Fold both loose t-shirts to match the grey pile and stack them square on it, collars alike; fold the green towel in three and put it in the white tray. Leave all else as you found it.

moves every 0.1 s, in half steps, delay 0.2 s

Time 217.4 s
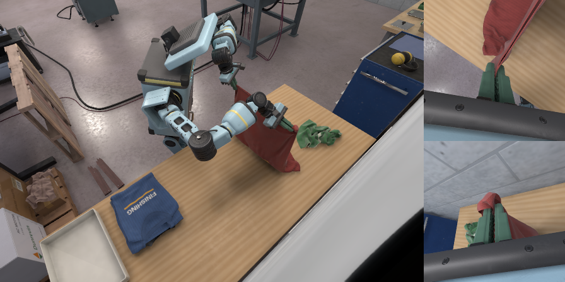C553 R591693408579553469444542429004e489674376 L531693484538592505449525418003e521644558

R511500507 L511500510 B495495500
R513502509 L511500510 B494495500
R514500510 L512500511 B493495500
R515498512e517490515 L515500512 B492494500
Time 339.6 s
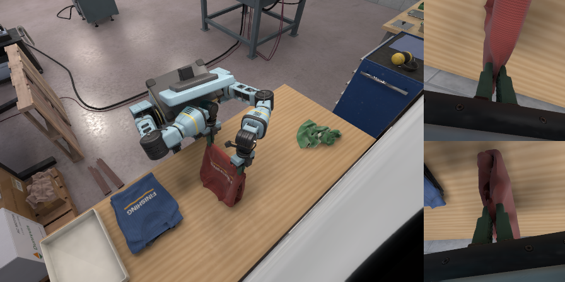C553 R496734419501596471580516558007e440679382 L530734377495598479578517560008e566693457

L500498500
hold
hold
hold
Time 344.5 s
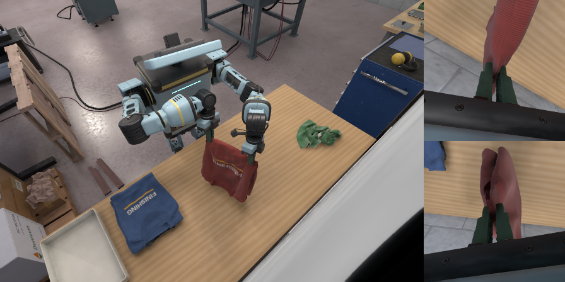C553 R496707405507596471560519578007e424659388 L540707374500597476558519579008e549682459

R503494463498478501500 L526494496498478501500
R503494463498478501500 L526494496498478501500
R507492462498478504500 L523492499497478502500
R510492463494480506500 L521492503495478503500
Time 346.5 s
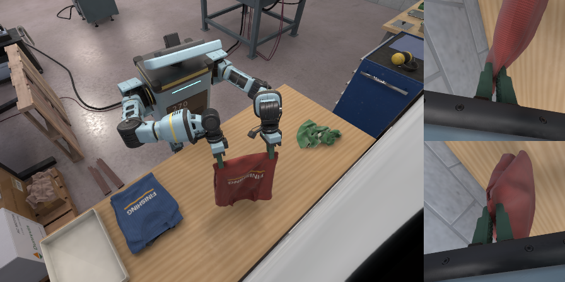C553 R507699364517590460484542589007e422662386 L560699376513591460482542589008e560685467

R518492465489478502500 L503492505492478498500e511498510
R518492465491478501500 L505492504491478501500
R519494467491478501500 L505492504491480501500
R518492465491478501500 L502492503492480498500
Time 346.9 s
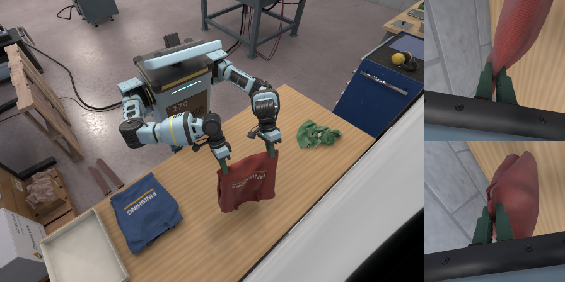C553 R511698357522588457469548582007e423663386 L561698377521588457468547582008e561685468

R518492465489478502500 L504494502492478498500
R517492468491480501500 L504494502493480500500
R512496481494488502500 L502496503496486500500
L501496502
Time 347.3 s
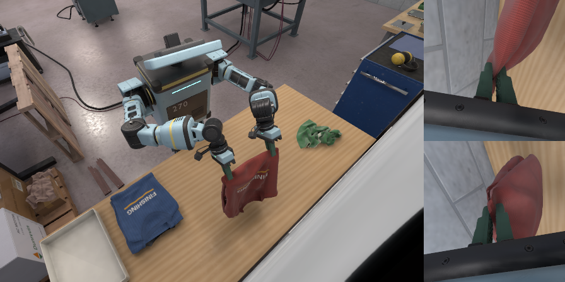C553 R515696349528585456456552573007e425664386 L562696378528585456456552573008e562686469

R500498500
hold
hold
hold
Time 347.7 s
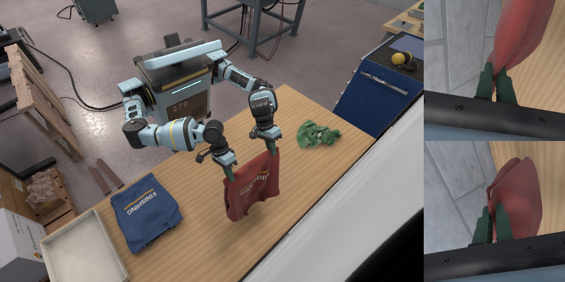C553 R516696348529585455453553571007e426664386 L562696378529585456453553571008e562685469

hold
B500498500
B499495500
B499492501
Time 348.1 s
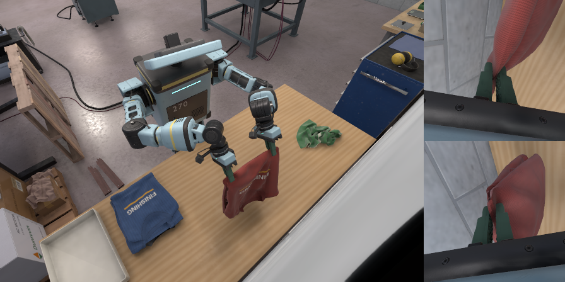C553 R516696348529585455454553571007e426664386 L562696378529585456453553571008e562685469

B498490501
B498487501
B497485502
B497482502
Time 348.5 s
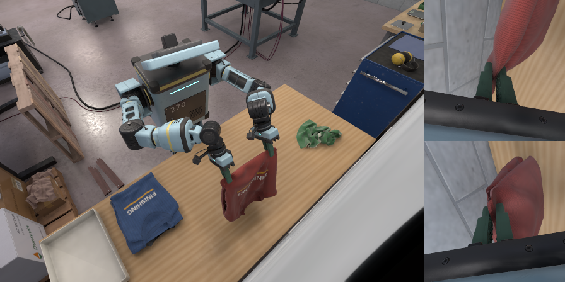C553 R513696346529585455453553571007e423664385 L559696377529585456453553571008e559685468

B497480502
B496477502
B496475503
B496473503
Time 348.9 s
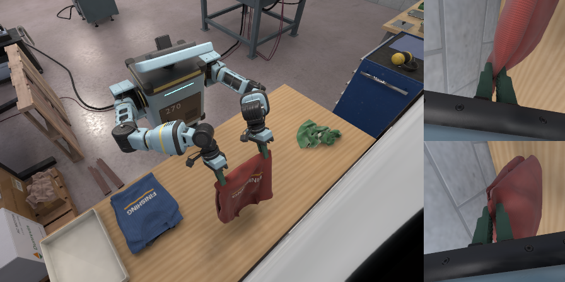C553 R507696343530585456453553570007e417664382 L552696374530585456453553570008e553685465

B495471503
B495469503
B494467503
B494465503
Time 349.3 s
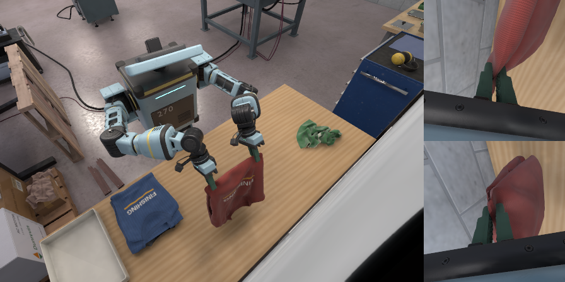C553 R497696339530585456452553570007e407664377 L542696370530585456452553570008e542685462

B494464504
B494463504
B494462504
B494461504
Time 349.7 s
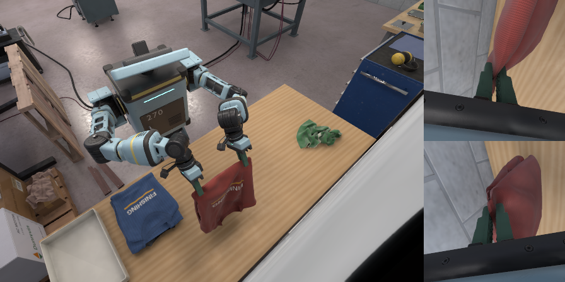C553 R484696333530585456452553569007e395664370 L530696365531585457451553569008e529685456

B493460504
B493460504
B493460504
B494460504
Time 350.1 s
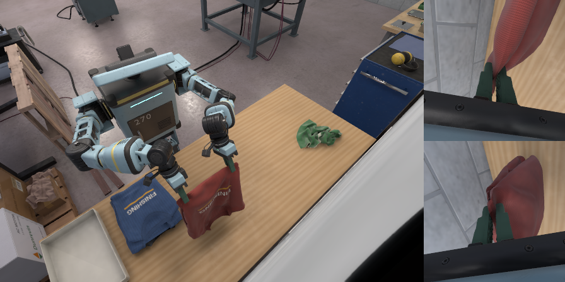C553 R471696327531585457451553569007e381664363 L515696359531585457450553569008e514685451

B494460504
B494460504
B493460504
B493461504
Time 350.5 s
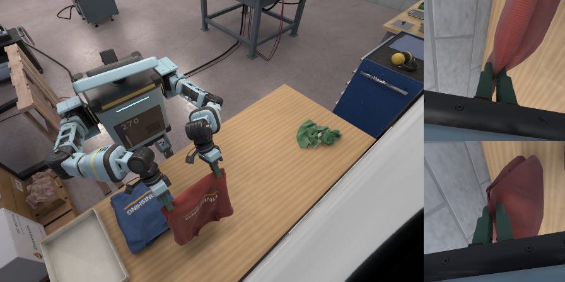C553 R457696320532585457450553568007e367664355 L501696352532585457450553568008e498685444

B493462504
B494463504
B494464504
B495466504
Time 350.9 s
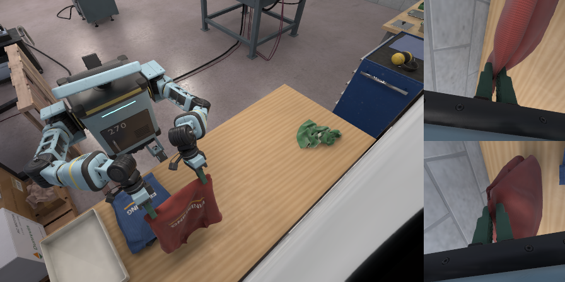C553 R443696313532585457449553568007e353664347 L487696346532585458449553568008e483685438

B495468503
B495469503
L501500502 B495471503
B495473503
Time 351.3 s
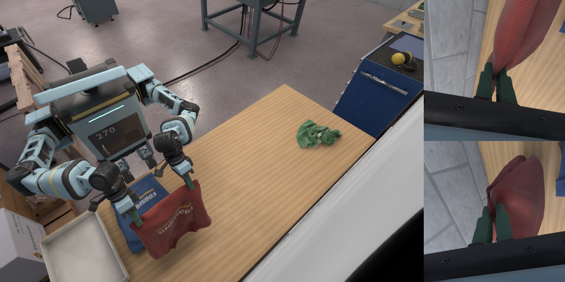C553 R432696307533585458449553567007e341664340 L475696340533585458448553567008e470685432

B496475502
B496477502
B497480502
B497482502
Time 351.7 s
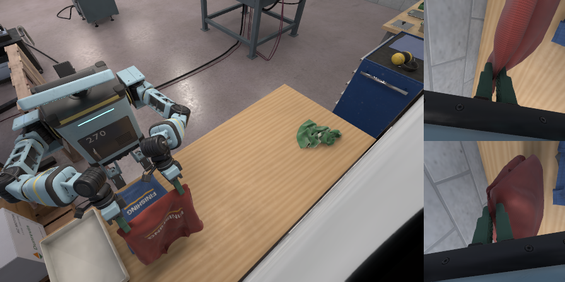C553 R423696302533585458448553567007e331664334 L466696336533585458448553567008e460686427

B498485502
B498487502
B498490501
B498493500
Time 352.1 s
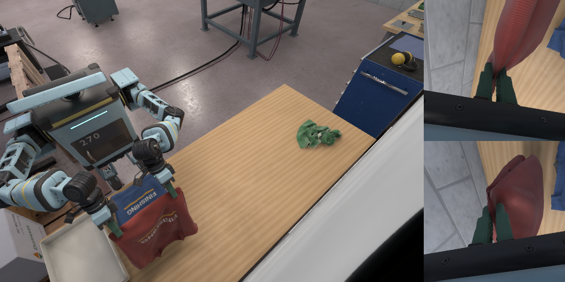C553 R417696299533585458448553566007e324664330 L460696333533585459447553566008e453686424

B499496500
hold
hold
hold
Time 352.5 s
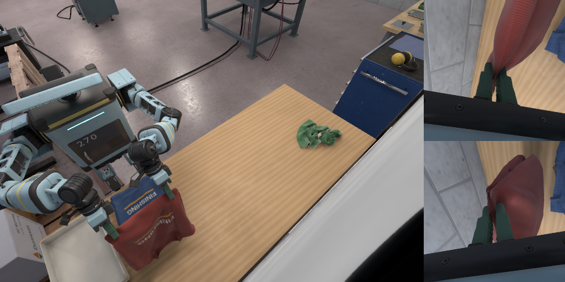C553 R415696298533585458448553566007e322664328 L458696332533585459447553566008e450686423

hold
hold
hold
hold
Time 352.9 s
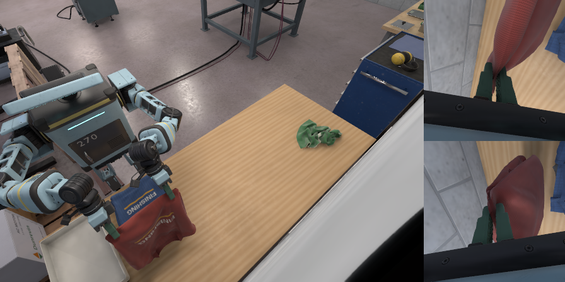C553 R415696298533585458447553566007e322664328 L458696332533585459447553566008e450686423

hold
hold
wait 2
R500500500 L500500500
hold
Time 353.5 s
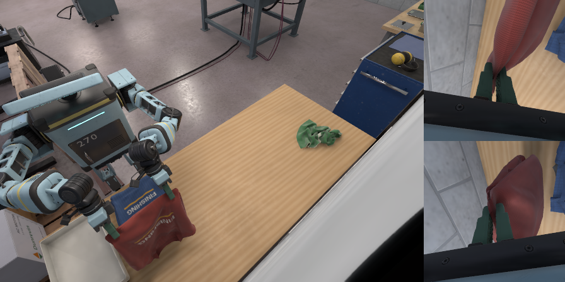C553 R415696298533585458447553566007e322664328 L458696332533585459447553566008e450686423

hold
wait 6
R492508510502500503500 L492508510502500503500
R484518520506498506500 L484518520506500506500
R479524523509498506500 L480522524508498505500
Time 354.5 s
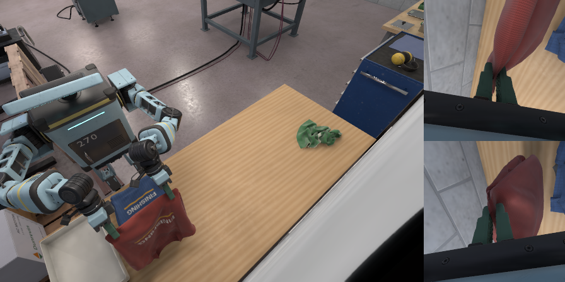C553 R415696298533585458447553566007e322664328 L458696332533585459447553566008e450686423

R479522523507500507500 L480520524506498506500
R481522522507500507500 L480520524507500507500
R481524522507498507500 L482522523507500507500
R480528524506498506500 L480530524506500506500
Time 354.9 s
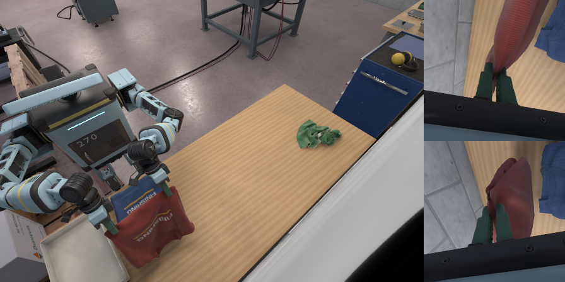C553 R411701303529588463445547569007e319666327 L454701337530588463445547568008e451689424

R478534526505500504500 L478534526505500504500e515514519
R477536527504500502500 L478536528e517506523
R477536527504500502500 L478534528504498502500e516510521
R477536527504500502500 L477536527505500504500e515510519
